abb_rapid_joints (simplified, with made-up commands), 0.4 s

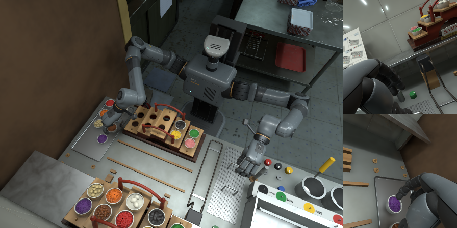R joints 128 72 -114 99 88 -78 80, 643 -274 907, -3 -3 -100, 83 -56 0, 39, tips 16 9 123, 27 84 125, 6 44 75, -13 40 67. L joints 130 118 -105 108 -88 50 -145, 551 345 980, 44 -19 -88, -89 -21 -41, 36, tips 17 -20 124, 26 -73 125, 6 -73 125, -15 -73 121. Torso joints 346. Base. Camera 980 220 1869, -49 -25 -84, -49 87 3
T_ROB_R: MoveAbsJ [128.0,71.7,-113.9,99.1,88.2,-77.7,80.3], v10, fine, tool0;
T_ROB_R: g_MoveTo 38.8;
T_ROB_R: Set_thumb [16.5,8.5,123.5];
T_ROB_R: Set_index [26.9,84.0,125.0];
T_ROB_R: Set_middle [5.6,43.6,74.6];
T_ROB_R: Set_ring [-13.1,40.2,66.5];
T_ROB_L: MoveAbsJ [129.7,117.7,-104.9,108.4,-87.5,50.5,-145.2], v10, fine, tool0;
T_ROB_L: g_MoveTo 36.4;
T_ROB_L: Set_thumb [16.7,-20.0,124.1];
T_ROB_L: Set_index [25.9,-73.0,124.9];
T_ROB_L: Set_middle [5.6,-72.8,124.8];
T_ROB_L: Set_ring [-14.9,-73.0,121.3];
Set_torso [346.1];
Set_base [0.0,0.0,0.0];

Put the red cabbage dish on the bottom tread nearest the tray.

T_ROB_R: MoveAbsJ [119.5,73.3,-116.3,92.7,84.3,-65.4,74.3], v300, fine, tool0;
T_ROB_R: Set_thumb [16.4,8.6,123.5];
T_ROB_R: Set_index [26.5,83.7,124.9];
T_ROB_R: Set_middle [5.6,43.9,74.5];
T_ROB_R: Set_ring [-13.2,40.2,66.6];
T_ROB_L: MoveAbsJ [129.7,117.8,-104.9,108.4,-87.5,50.4,-145.3], v10, fine, tool0;
T_ROB_L: g_MoveTo 36.3;
T_ROB_L: Set_thumb [16.8,-20.1,124.1];
T_ROB_L: Set_index [25.6,-73.5,124.9];
T_ROB_L: Set_middle [5.6,-72.9,124.8];
T_ROB_L: Set_ring [-15.1,-72.8,121.4];
